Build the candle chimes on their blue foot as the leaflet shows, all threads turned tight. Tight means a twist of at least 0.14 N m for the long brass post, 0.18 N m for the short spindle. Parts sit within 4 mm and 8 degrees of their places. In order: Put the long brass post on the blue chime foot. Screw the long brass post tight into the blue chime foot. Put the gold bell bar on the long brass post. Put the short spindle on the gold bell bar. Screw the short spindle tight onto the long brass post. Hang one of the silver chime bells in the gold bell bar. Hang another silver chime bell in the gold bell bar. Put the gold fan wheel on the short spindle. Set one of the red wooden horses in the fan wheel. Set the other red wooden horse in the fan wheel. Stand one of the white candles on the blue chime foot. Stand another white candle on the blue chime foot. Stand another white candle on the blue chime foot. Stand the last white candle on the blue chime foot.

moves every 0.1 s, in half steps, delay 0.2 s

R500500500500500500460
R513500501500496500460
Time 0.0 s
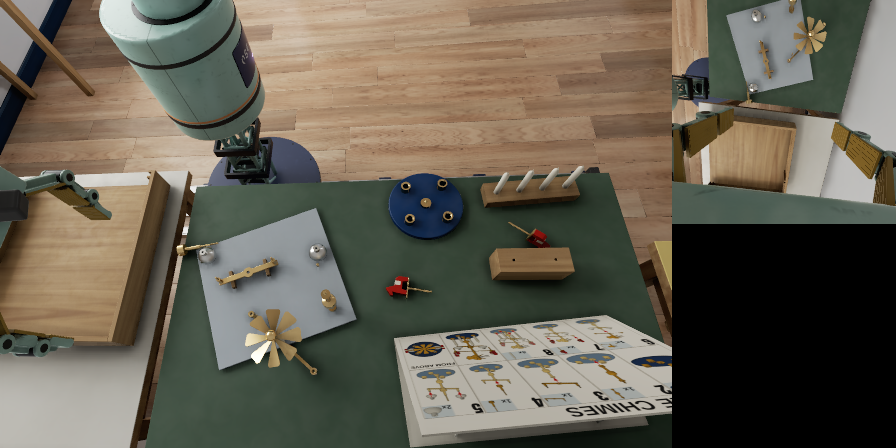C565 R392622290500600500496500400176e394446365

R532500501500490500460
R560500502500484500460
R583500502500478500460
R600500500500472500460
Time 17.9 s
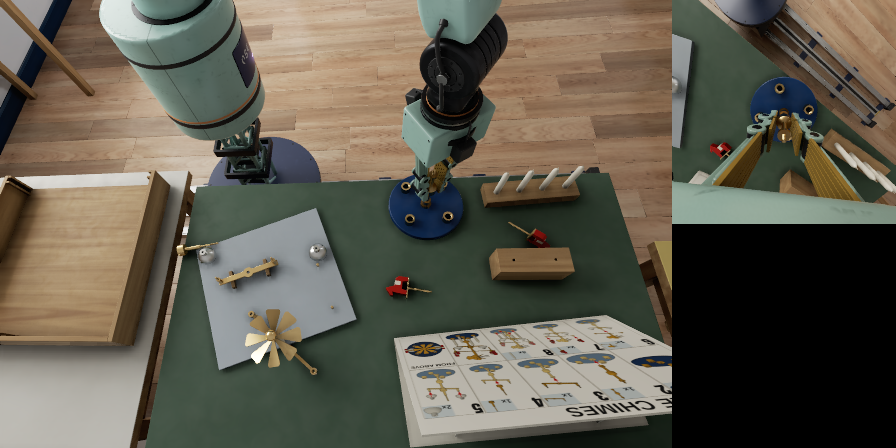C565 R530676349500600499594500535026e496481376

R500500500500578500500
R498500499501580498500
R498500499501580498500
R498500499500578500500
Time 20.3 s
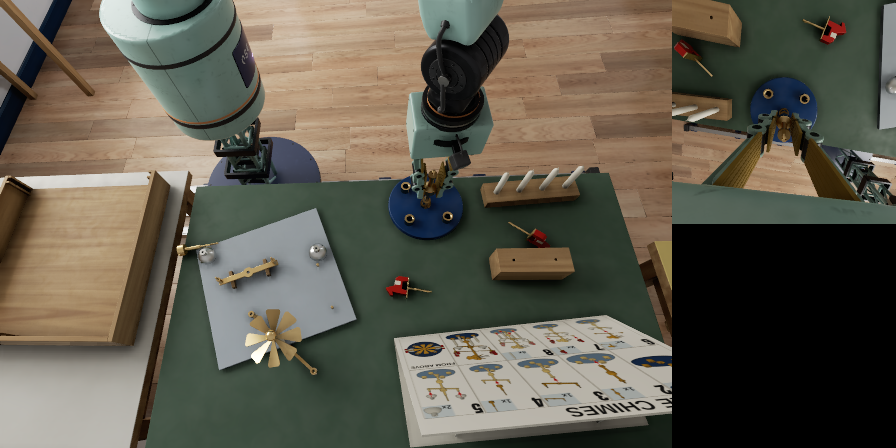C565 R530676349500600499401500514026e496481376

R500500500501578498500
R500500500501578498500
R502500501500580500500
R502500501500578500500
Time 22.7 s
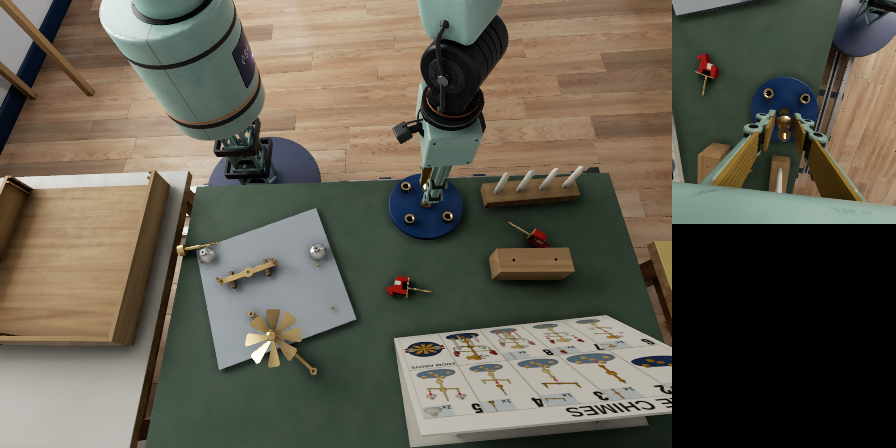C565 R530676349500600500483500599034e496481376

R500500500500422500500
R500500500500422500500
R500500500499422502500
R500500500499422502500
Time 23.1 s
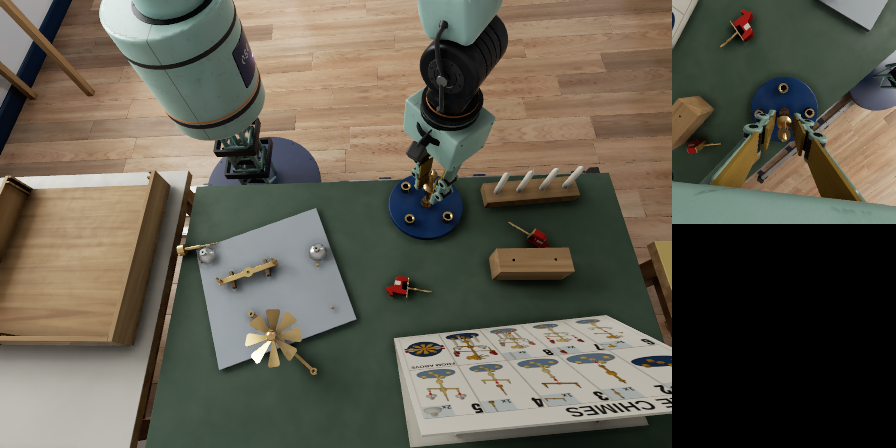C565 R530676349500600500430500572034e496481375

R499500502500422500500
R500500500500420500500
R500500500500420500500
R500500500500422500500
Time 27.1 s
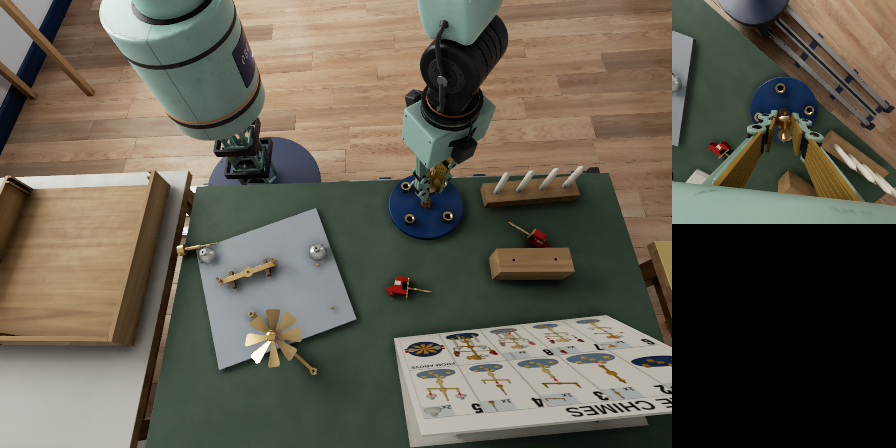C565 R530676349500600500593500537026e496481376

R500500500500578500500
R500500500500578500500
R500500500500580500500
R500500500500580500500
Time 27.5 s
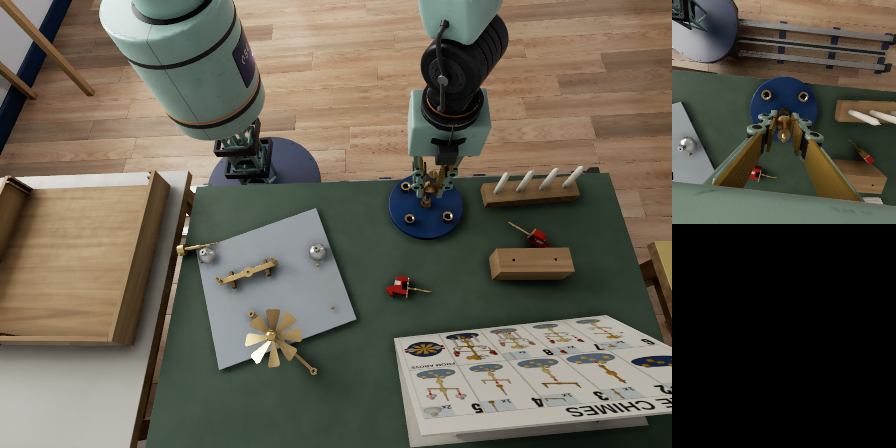C565 R530676349500600500597500477026e496481376

R500498500501578498500
R500498500501578498500
R500498500500578500500
R500498500500578500500
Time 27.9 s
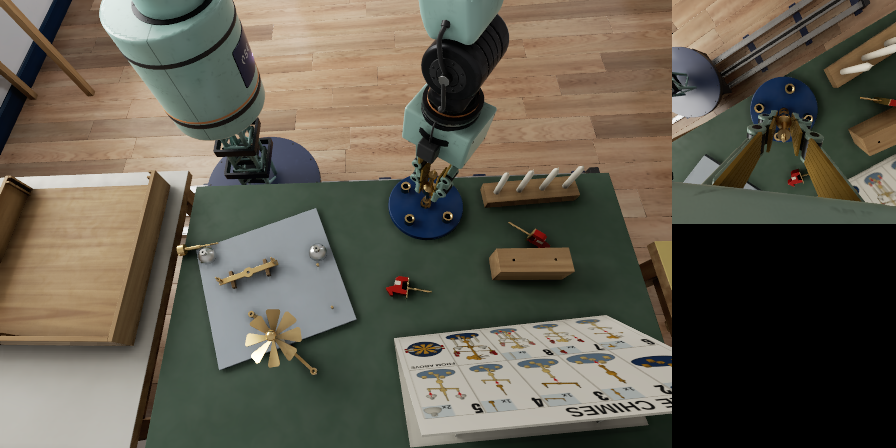C565 R530676349500600500567500426026e496481375

R500498500500578500500
R500498500500580500500
R500498500500580500500
R500498500500578500500
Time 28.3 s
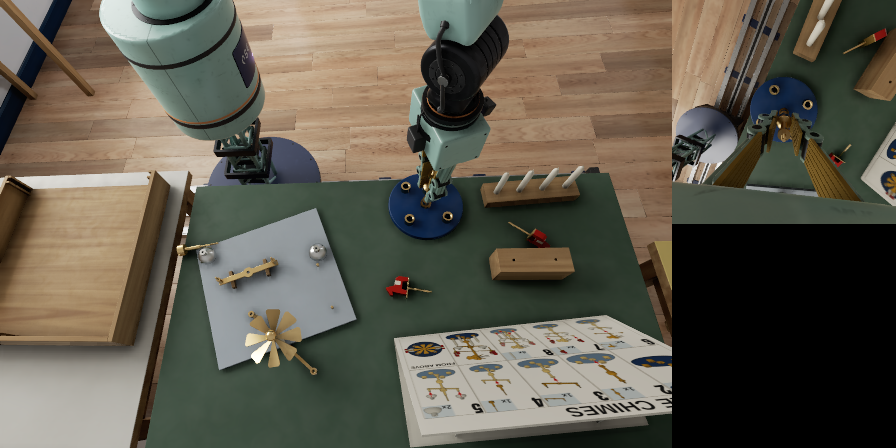C565 R530676349500600500513500401026e496481376

R500498500500578500500
R500498500500578500500
R500498500500578500500
R500498500498578499500
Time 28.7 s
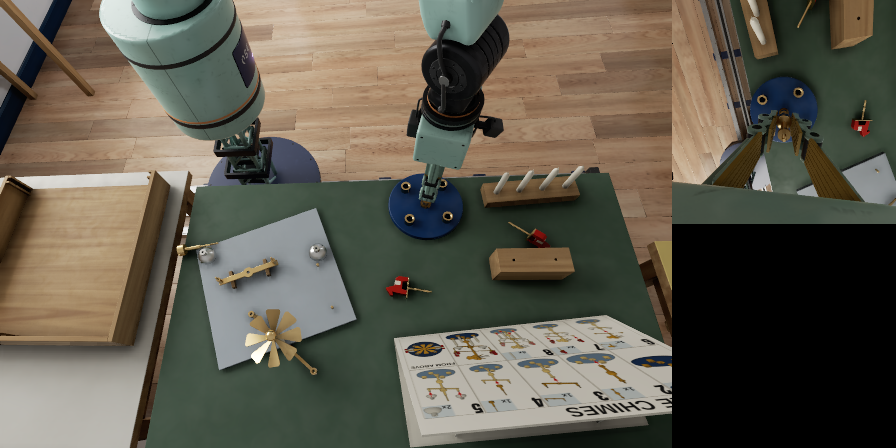C565 R530676349500600500454500411026e496481376

R500498500500578500500
R500498500500580500500
R500498500500580500500
R500498500498578499500
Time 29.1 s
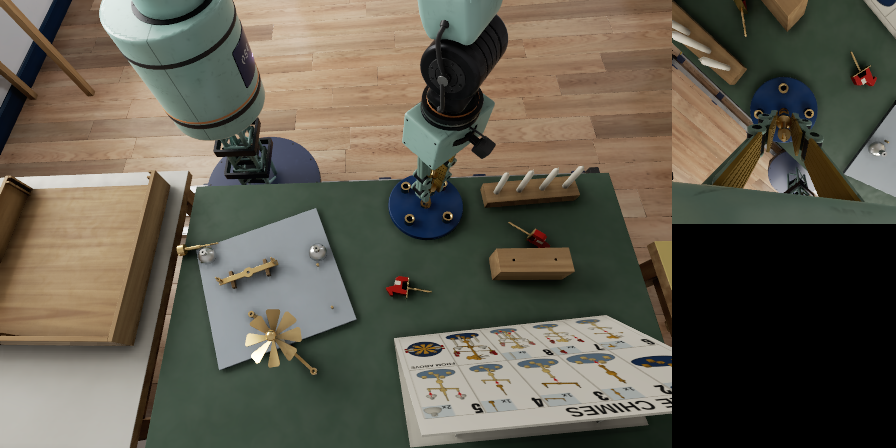C565 R530676349500600500412500453026e496481376

R500498500500578500500
R500498500501578498500
R500498500501578498500
R500498500500578500500
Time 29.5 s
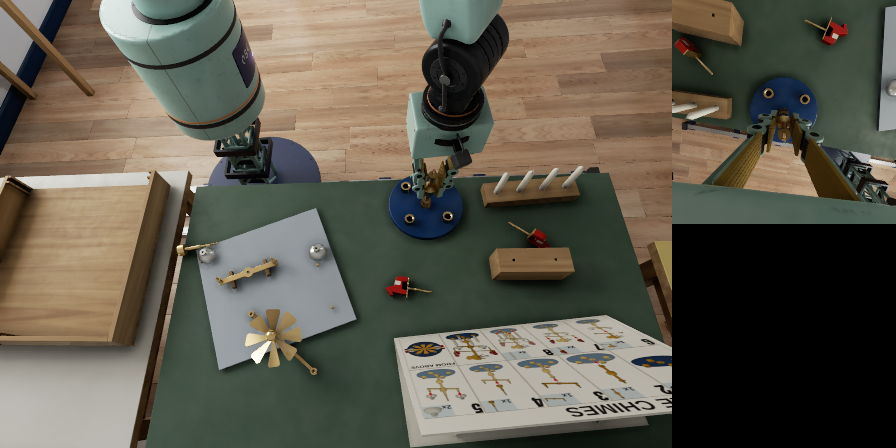C565 R530676349500600500401500512026e496481376

R500498500498578499500
R500498500498578499500
R500498500501578498500
R500498500501580498500
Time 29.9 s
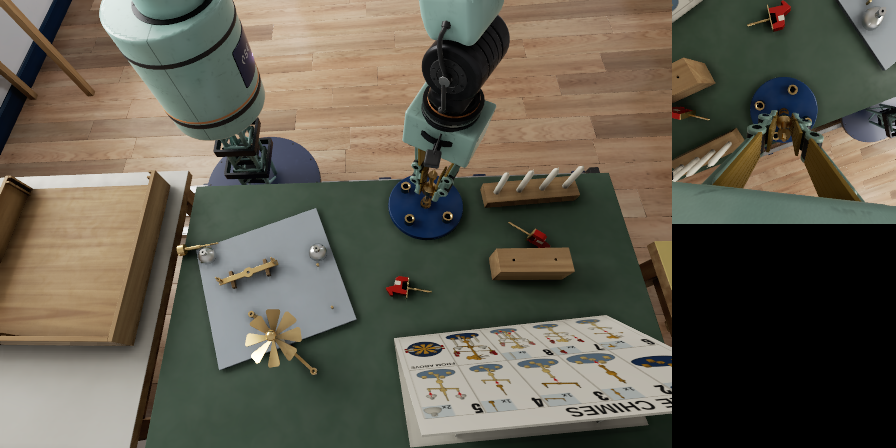C565 R530676349500600499425500566026e496481376

R500498500500578500500
R500498500500578500500
R500498500500578500500
R500498500500578500500
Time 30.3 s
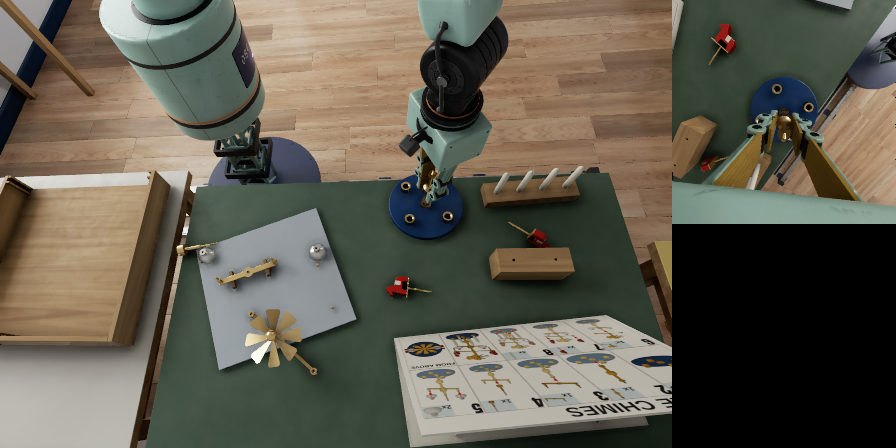C565 R530676349500600500476500597026e496481376

R500498500500576500500
R500498500500552500500
R500498500498520499500
hold
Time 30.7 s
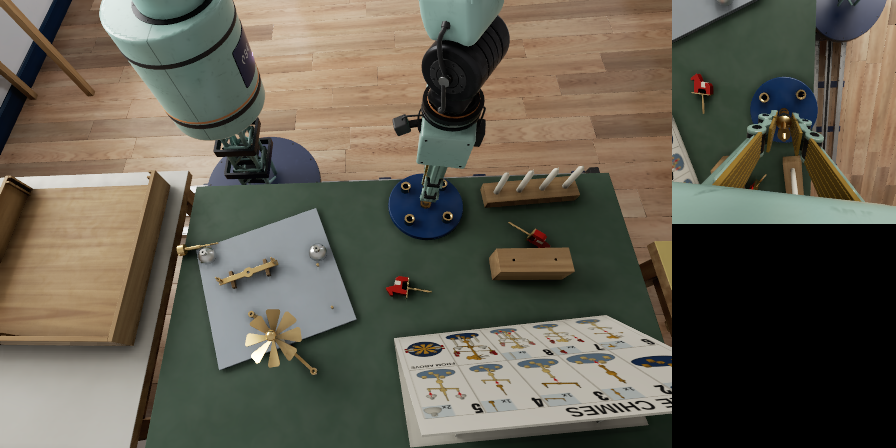C565 R530676349500600500532500595026e496481375

hold
R500498500500500500510
R500498500500500500508
hold
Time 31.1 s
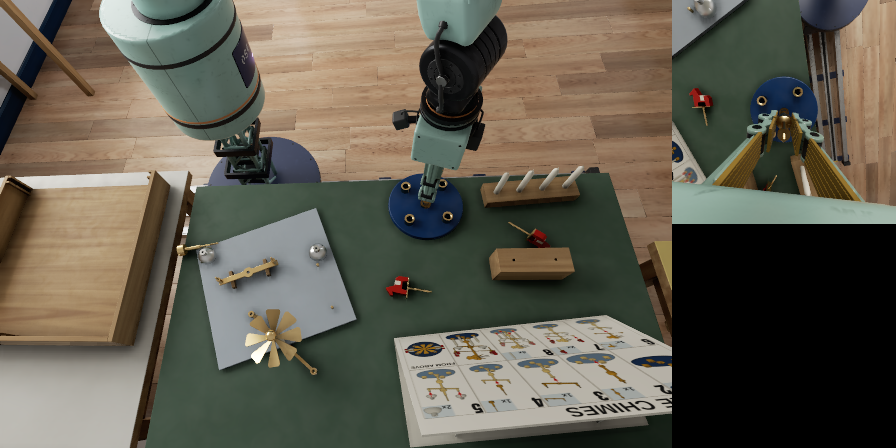C565 R530676349500600500536500593026e496481375

hold
R500500500500498500500
R500500500500472500500
R500500500500440500500
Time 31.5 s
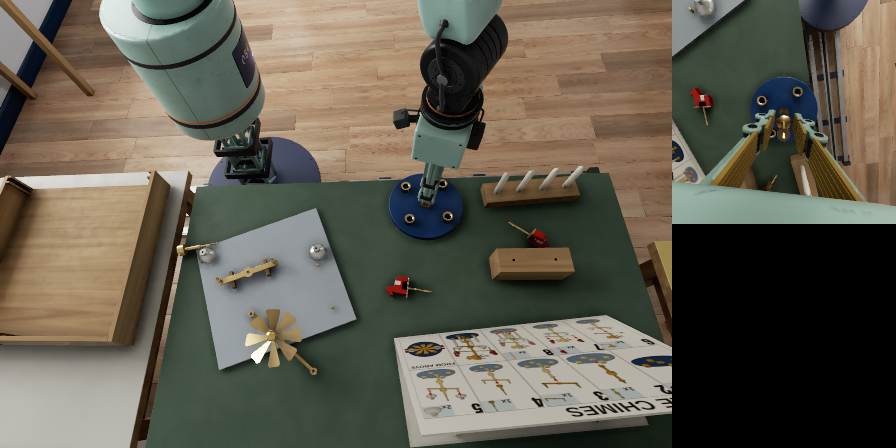C565 R530676349500600500536500593037e496481376

R500500500500426500500
R500500500500422500500
R500500500500422500500
R500500500499422502500
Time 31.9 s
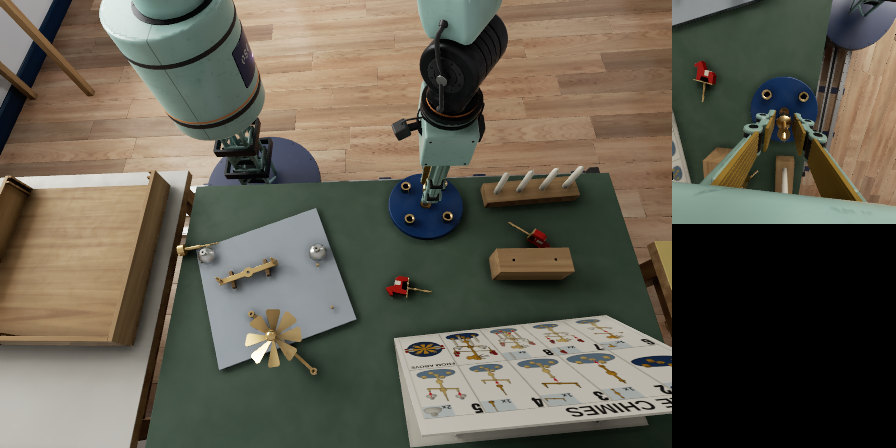C565 R530676349500600500492500600034e496481376

R500500500499422502500
R500500500500420500500
R498500499500422500500
R500500500500422500500
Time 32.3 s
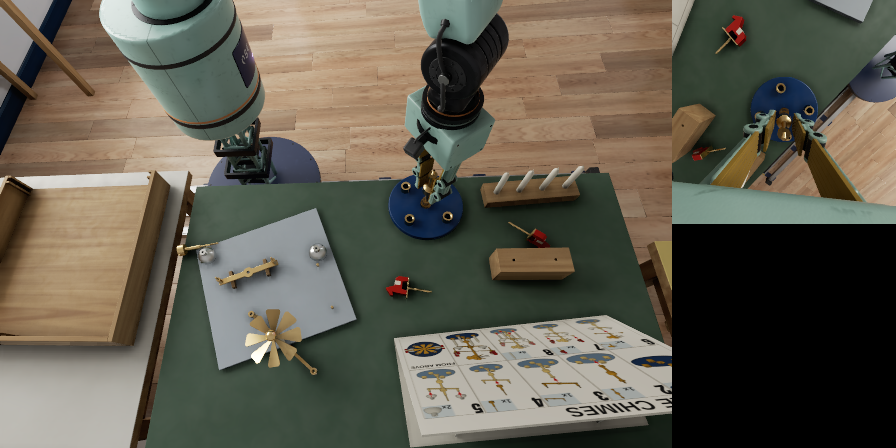C565 R530676349500600499437500577034e496481376

R500500500500422500500
R500500500500422500500
R500500500500422500500
R500500500499422502500
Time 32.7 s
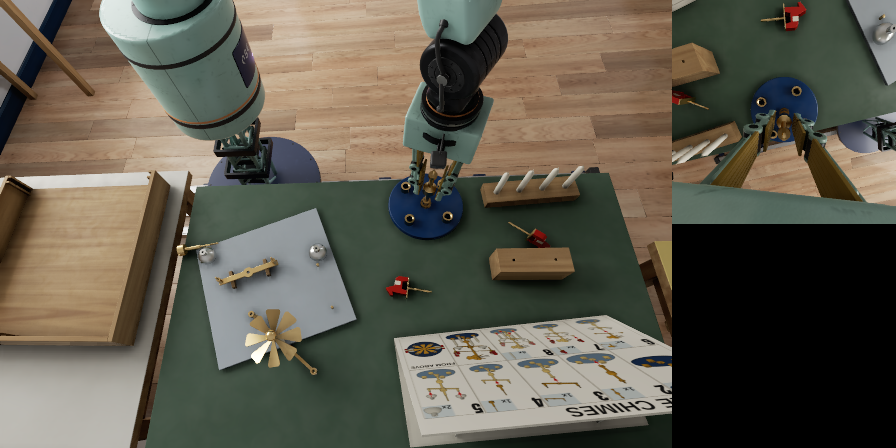C565 R530676349500600500404501528034e496481376

R500500500499422502500
R500500500500422500500
R500500500500422500500
R500500500500422500500
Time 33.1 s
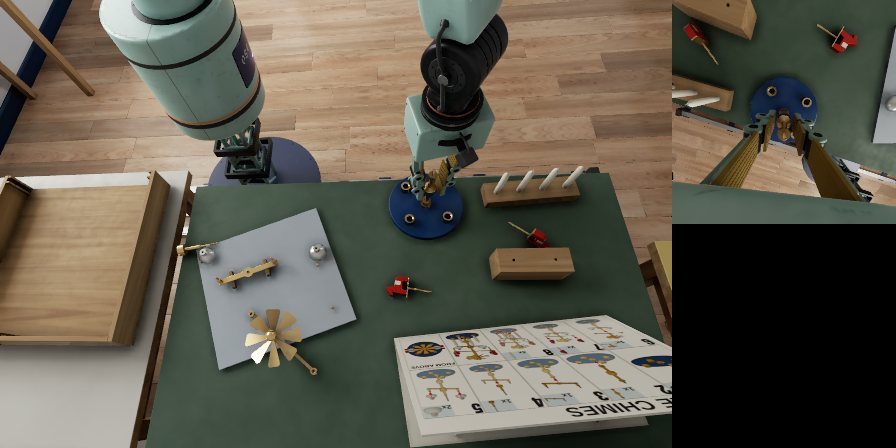C565 R530676349500600499405500468034e496481376

R500500500500422500500
R500500500500422500500
R500500500500422500500
R500500500499422502500
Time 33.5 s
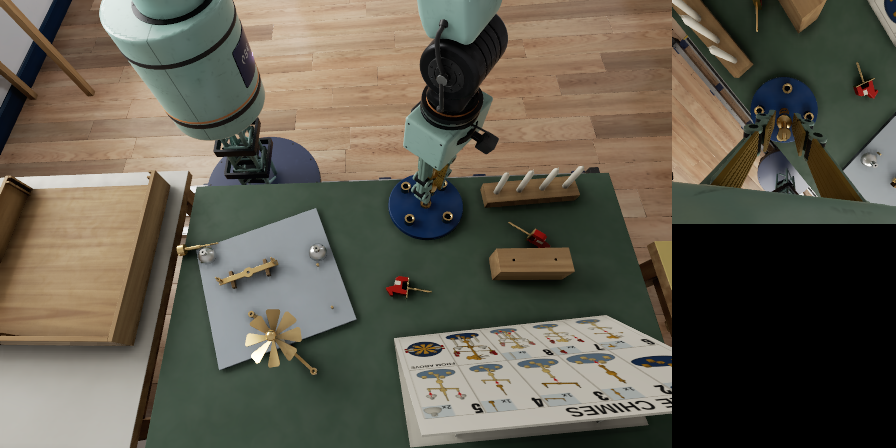C565 R530676349500600500440500420035e496481376

R500500500499422502500
R500500500500422500500
R500500500500422500500
R500500500500422500500
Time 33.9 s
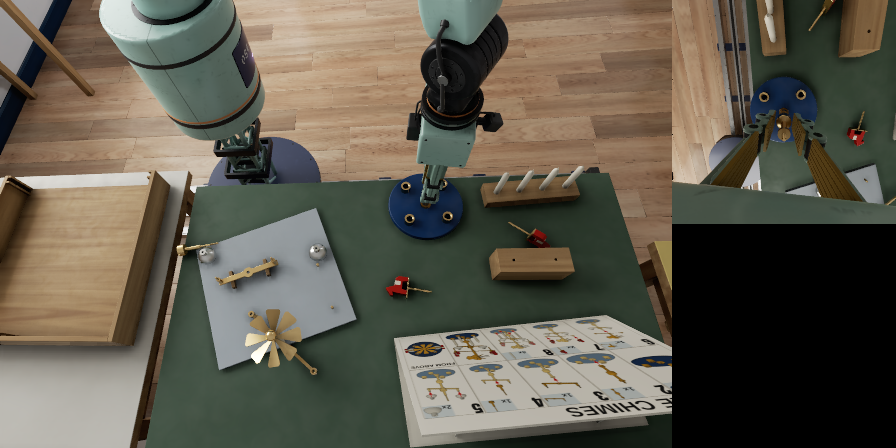C565 R530676349500600500496500400034e496481376

R500500500500422500500
R498500499500422500500
R500500500500422500500
R502500501500422500500
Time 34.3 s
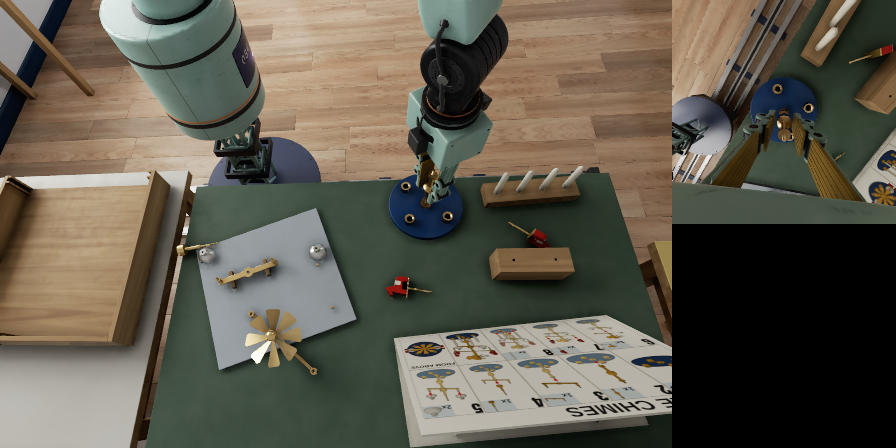C565 R530676349500600500553500415034e496481376

R500500500500422500500
R500500500500422500500
R500500500499422502500
R500500500499422502500
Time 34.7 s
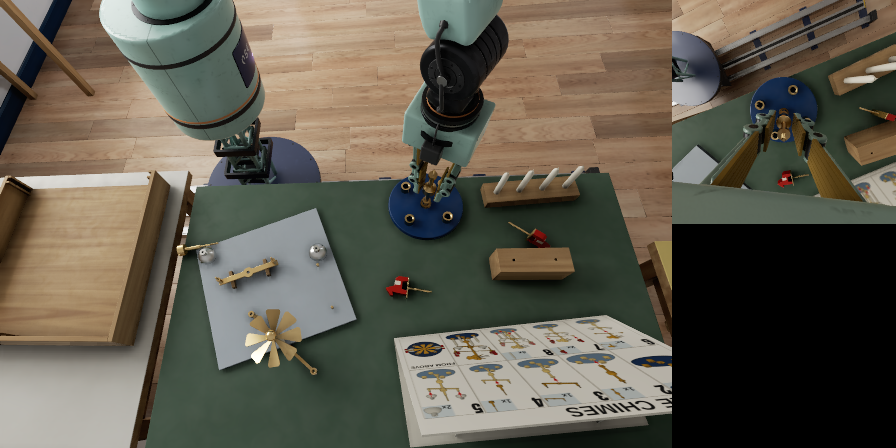C565 R530676349500600500592500461034e496481375

R500500500500422500500
R500500500500422500500
R500500500500422500500
R500500500500428500500
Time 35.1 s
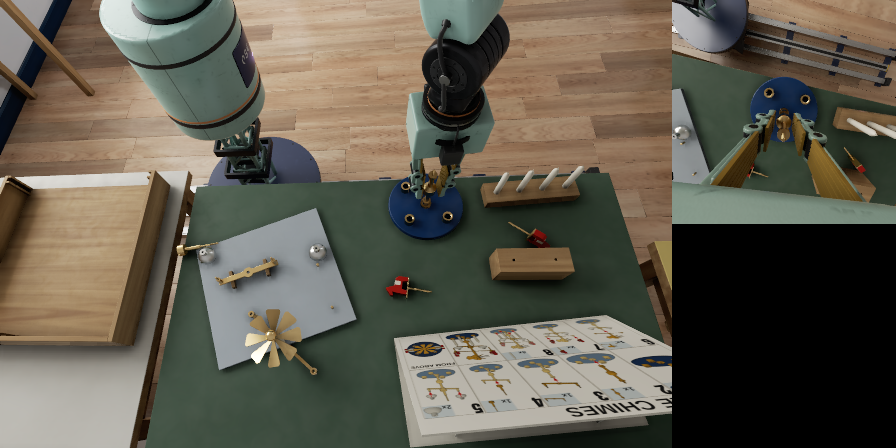C565 R530676349500600500598500520034e496481376

R498500499500456500500
R500500500500486500500
hold
R500500500500500500480
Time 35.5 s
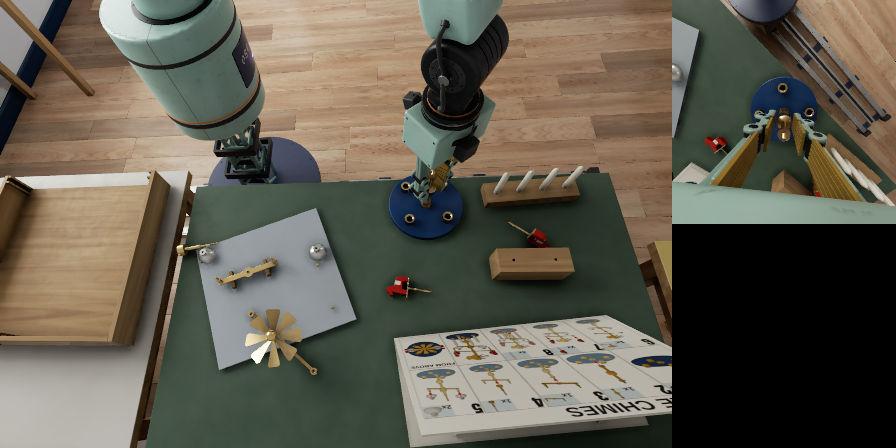C565 R530676349500600500581500559035e496481376

hold
hold
hold
R500500500500506500500
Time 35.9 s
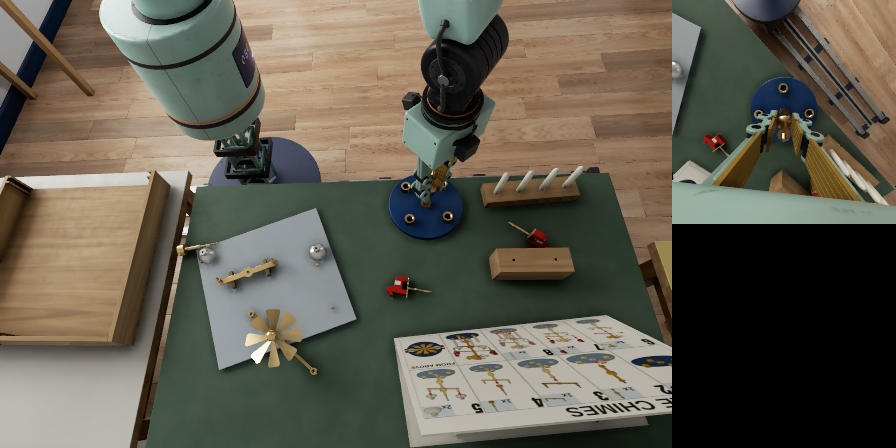C565 R530676349500600500581500559027e496481376

R500500500500534500500
R500500500500564500500
R500500500500578500500
R500500500500578500500
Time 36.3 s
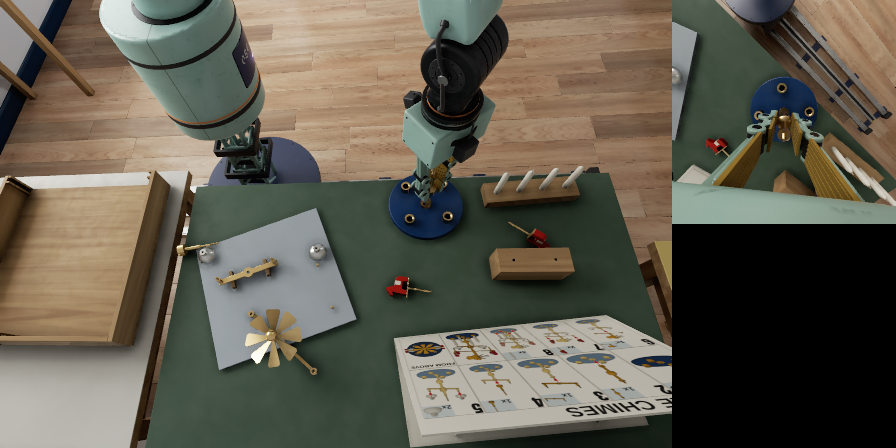C565 R530676349500600500590500543026e496481376

R500500500500578500500
R500500500500578500500
R500500500500578500500
R500500500500578500500
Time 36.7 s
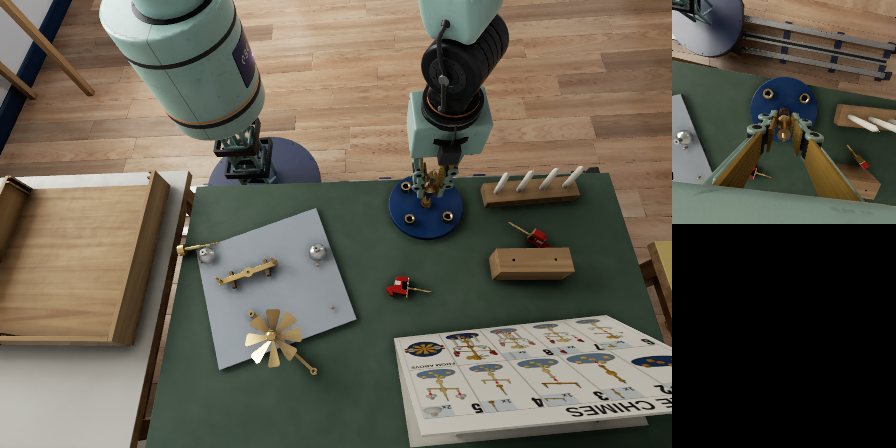C565 R530676349500600500599500484026e496481376

R500500500501578498500
R500500500501580498500
R500500500500580500500
R500500500500578500500
